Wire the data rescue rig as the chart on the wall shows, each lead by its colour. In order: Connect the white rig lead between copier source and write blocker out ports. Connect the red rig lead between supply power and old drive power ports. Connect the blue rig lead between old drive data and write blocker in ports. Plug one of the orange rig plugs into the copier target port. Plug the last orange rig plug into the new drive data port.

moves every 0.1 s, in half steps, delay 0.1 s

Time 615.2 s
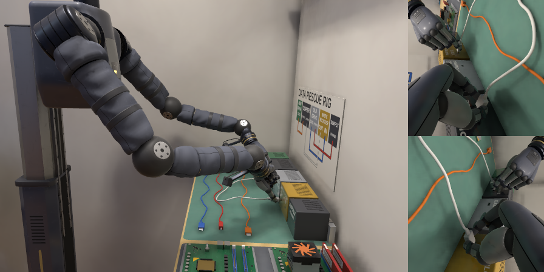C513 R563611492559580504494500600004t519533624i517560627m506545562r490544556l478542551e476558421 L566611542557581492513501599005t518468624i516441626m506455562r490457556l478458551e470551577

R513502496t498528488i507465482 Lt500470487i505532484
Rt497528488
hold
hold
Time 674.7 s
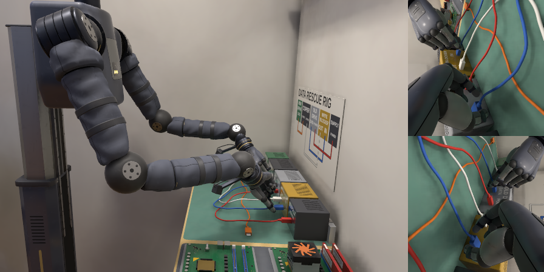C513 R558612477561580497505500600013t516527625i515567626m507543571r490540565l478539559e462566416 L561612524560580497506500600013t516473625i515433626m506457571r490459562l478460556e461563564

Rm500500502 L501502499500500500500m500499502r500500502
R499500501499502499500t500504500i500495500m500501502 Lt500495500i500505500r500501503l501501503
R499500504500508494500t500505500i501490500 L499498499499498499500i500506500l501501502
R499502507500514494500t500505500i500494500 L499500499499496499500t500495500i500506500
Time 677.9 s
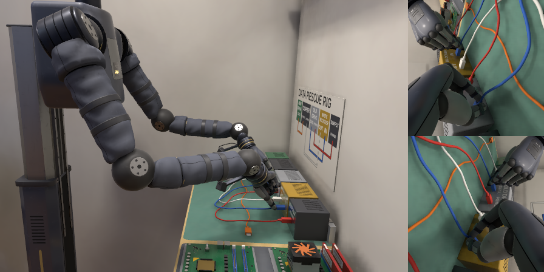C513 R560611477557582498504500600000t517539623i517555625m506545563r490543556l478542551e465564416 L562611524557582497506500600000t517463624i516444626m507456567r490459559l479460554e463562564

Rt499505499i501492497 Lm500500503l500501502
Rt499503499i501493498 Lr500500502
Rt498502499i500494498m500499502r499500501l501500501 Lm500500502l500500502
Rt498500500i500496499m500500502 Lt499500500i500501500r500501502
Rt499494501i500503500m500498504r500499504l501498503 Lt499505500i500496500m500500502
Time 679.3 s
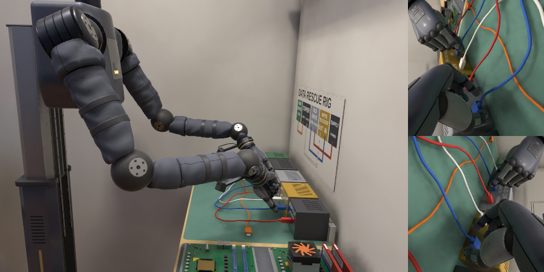C513 R560612477557582497505500600017t515525625i515569626m506543573r490540566l478539560e465564416 L562611524557582497505500600016t515475625i515432626m507456574r490460566l478461559e462562564

R494474491 L489476508500494500500
R489460477 L484466518500484500500
R485450459 L483466525500472500500
R482450445 L484470532500466500500
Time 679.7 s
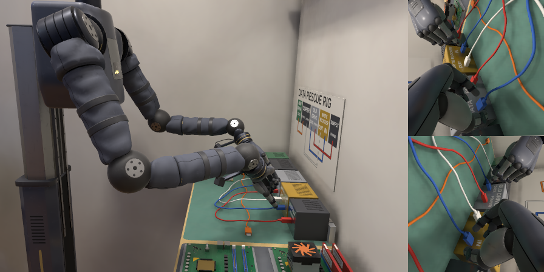C513 R558605473557582497505500600016t515525625i515569626m506543574r490540566l478539560e464564412 L560606527557582502497500600016t515475625i515432626m507456574r490460566l478461559e459563567

R485452436500500497500 L486476537500462500500
R486458432 L488482540500462500500
R488462431500500494500 L490486541501462499500
R488464431500500492500 L488488542501462499500
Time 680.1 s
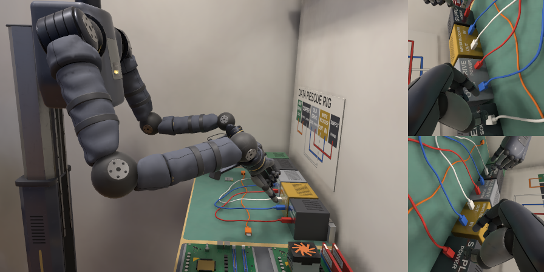C513 R555595459559581497505500600016t515525625i515569626m507543574r490540566l478539560e460561400 L557602536554582518469500595016t515475625i515432626m507456574r490460566l478461559e450566569

R486466429500500492500 L488490542500462500500e468518476
R488468428500500492500 L490490544500462500500
R489470426499500493500 L493494544500462500500
R489470426499500493500 L493496544500462500500e483506491
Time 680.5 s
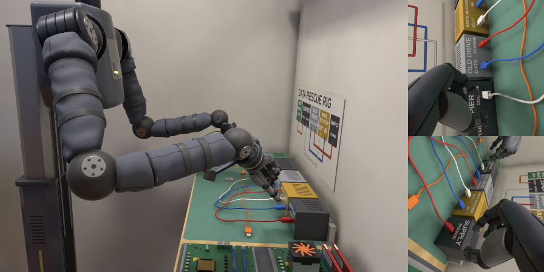C513 R552588444564577497505500600016t515525625i515569626m507543574r490540566l478539560e453557388 L554599546548582532444500583016t515475625i515432626m507456574r490460566l478461559e443570564

R488470428500500492500 L491498545500462500500e486502500
R488472428500500492500 L491498545501462501500e490500504
R489472426499500490500 L493498544500462500500e493502499
R489474424499500490500 L494500545501462499500e496502501
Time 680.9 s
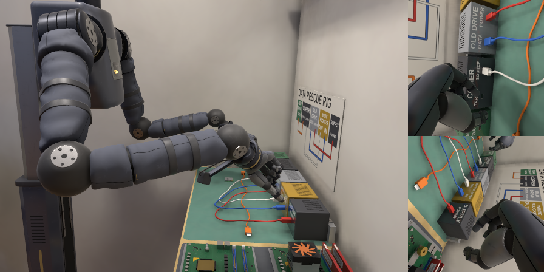C513 R550581428569573497505500600016t515525625i515569626m507543574r490540566l478539560e446550377 L552599556536582544423500563016t515475625i515432626m507456574r490460566l478461559e440571564

R489474424499500493500 L494504545501462499500e499502493
R491474425499500493500e468474470 L494506545500462500500e501502490
R491474425500500492500e468478476 L494510545500462500500e506500494
R489476426500500492500 L494514545501462501500e510498501
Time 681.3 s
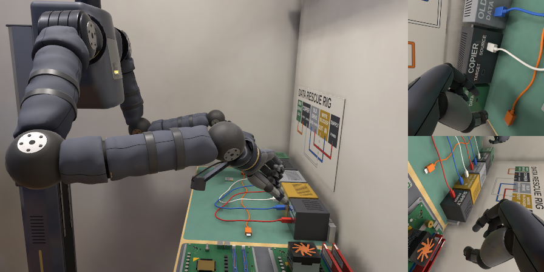C513 R548575411573568497504500600016t515525625i515569626m507543574r490540566l478539560e439544369 L550600567523582553408500539016t515475625i515432626m507456574r490460566l478461559e440571563

R491474425499500493500 L495518544501462501500e513496502
R491478433499500493500 L497520534500468500500e513498496
R493486450500502494500 L500520520500476500500e511498494
R496492470500502497500 L500516508500484500500e509498494
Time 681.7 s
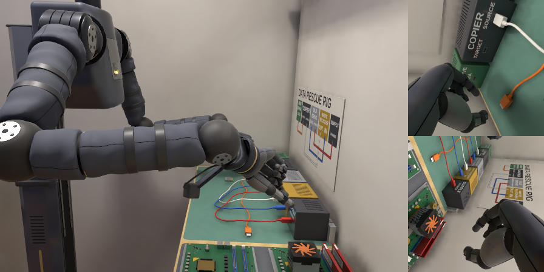C513 R546570396577564497504500600016t515525625i515569626m507543574r490540566l478539560e433539365 L549604575508582557401500514016t515475625i515432626m507456574r490460566l478461559e442571563

R499496487499500499500
hold
hold
hold
L501522499e500498511
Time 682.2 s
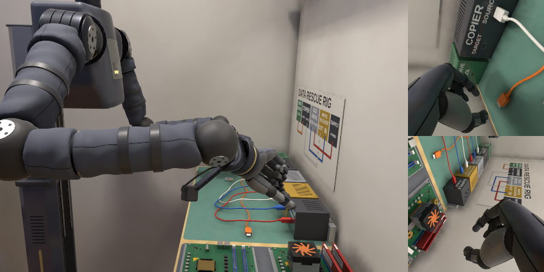C513 R545569394578563496505500600016t515525625i515569626m507543574r490540566l478539560e431539364 L549605576505582557400500509016t515475625i515432626m507456574r490460566l478461559e443570562

L503544497e501496518
L501554499e501498510
L500550500
L499540499
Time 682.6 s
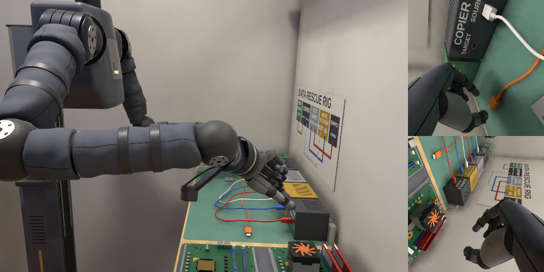C513 R545569394578563496505500600016t515525625i515569626m507543574r490540566l478539560e431539364 L549611575505582557400500509016t515475625i515432626m507456574r490460566l478461559e444570564

L499526499
L500514500
L500504500
Li500499500
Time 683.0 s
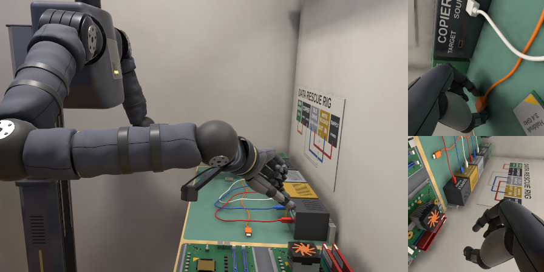C513 R545569393578563496505500600016t515525625i515569626m506543574r490540566l478539560e431539364 L549619575506582557400500509016t514475625i515432626m507456574r490460566l478461559e444570563

hold
Lt501494500i500505500
hold
Lt501494500i501506500
Lt501494500i501507500
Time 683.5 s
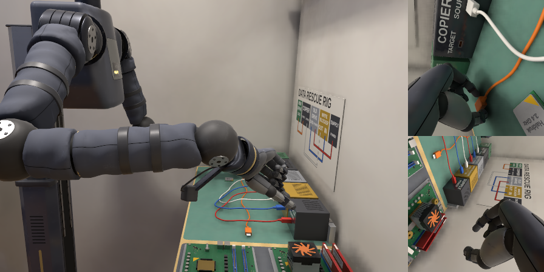C513 R545569394578563496505500600016t515525625i515569626m507543574r490540566l478539560e431539364 L549619575506582557400500509012t514472625i515434626m507456574r490460566l478460559e444570563

Lt501494500i501507500
Lt500494500i501508500
Lt501494498i502509497
Lt502483493i504520492m500500498r500500498l501500498
